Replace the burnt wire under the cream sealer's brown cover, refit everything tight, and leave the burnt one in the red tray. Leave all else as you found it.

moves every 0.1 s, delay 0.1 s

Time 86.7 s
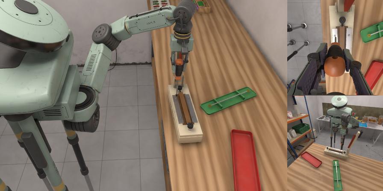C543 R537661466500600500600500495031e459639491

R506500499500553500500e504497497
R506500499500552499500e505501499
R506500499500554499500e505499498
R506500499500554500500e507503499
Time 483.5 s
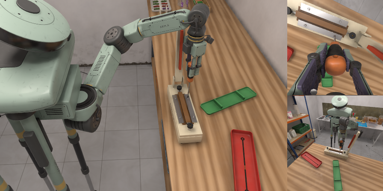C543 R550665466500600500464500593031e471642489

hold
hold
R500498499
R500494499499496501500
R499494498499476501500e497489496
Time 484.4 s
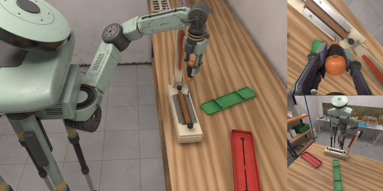C543 R550663465500600500422500563031e470637488

R502499499500444500500
R502500500500444500500e502500500
R502500500500444500500
R502500499500443500500e502500499
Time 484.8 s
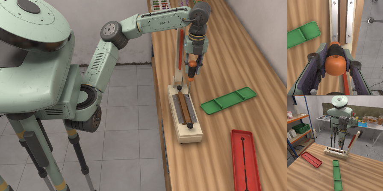C543 R550663465500600500401500484031e469635486

R502499500500444500500e502501499
R502500501500443500500e503502500
R501500501500443500500
R501500501500443500500e501500500
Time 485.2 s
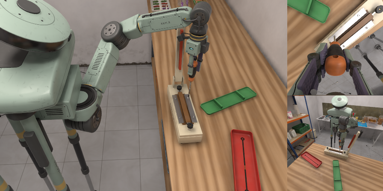C543 R551663465500600500458500409031e469634486

R501499502500444500500
R501500502500444500500e501501500
R500500502500442500500
R500500502500444500500e500501501
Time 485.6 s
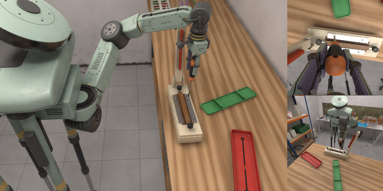C543 R552663466500600500531500405031e470634486

R499499502500443500500e501504502
R499500502500443500500
R499500502500443500500e499500501
R498499501500443500500
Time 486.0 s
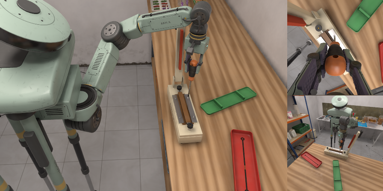C543 R552663467500600500592500460031e469634486

R498501500500447500500e498501501
R499504500500466500500
R500508500500492500500
R501506500500522500500
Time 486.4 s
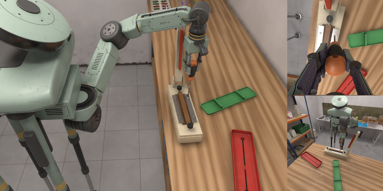C543 R551664467500600500596500529031e469635486

R501502500500545500500
R502502500500555500500e509516505
R502502499500557500500
R501502499500557500500e505509503
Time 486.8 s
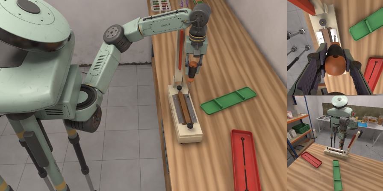C543 R551665466500600500597500476031e472640488

R501502499500558500500e501500500
R501502498500558499500e501503501
R501502498500557499500e500501500
R501502498500557500500e500500500
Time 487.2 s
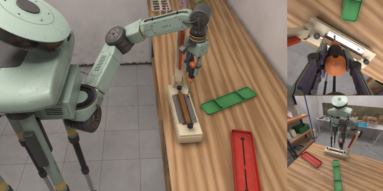C543 R551665466500600500546500411031e473642489

R500502498500557499500e497498501
R499502498499557499500e498502502
R499502499499558499500e497502502
R499502499499558500500e499503502
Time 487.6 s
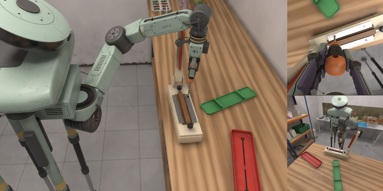C543 R551665465500600501463500407031e473642488

R499502499499557500500e497499501
R499502499499559500500e498503502
R498502500499558500500e497502502
R498502500499557500500e497502502
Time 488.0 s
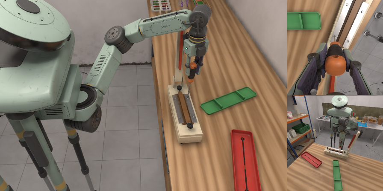C543 R551665465500600501405500468031e472642489

R498502500499558500500e498500501
R499502501499557500500e498503502
R499502501499557500500e498501501
R500502502499558501500e499501501
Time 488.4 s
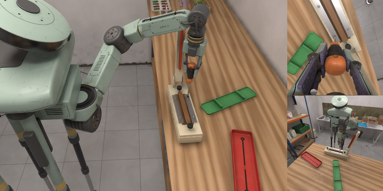C543 R550665465500600501419500559031e471642489

R500502502499553501500e503507502
R500502501499535500500
hold
hold
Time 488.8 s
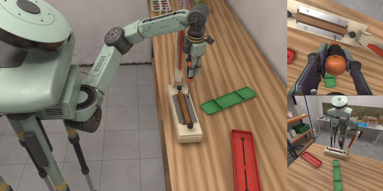C543 R550665466500600501466500594031e472643490

hold
R500498500
R500494499499497501500
R500494498500477500500e497489496
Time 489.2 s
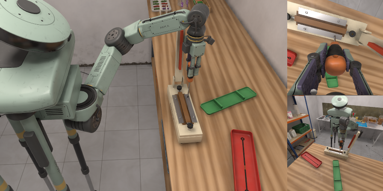C543 R550665466500600500467500595031e472644490

R500497498500455500500e493484495
R500498498500446500500
R501499499500444500500e492482494
R502500499500444500500
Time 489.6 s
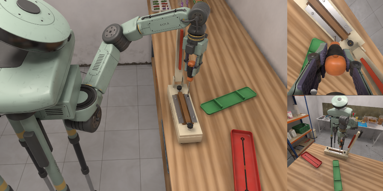C543 R550663465500600500417500555031e470638488

R502500498500443500500e499494497
R502500499500444500500e502501499
R502499500500443500500e502500499
R502499500500444500500e501499499
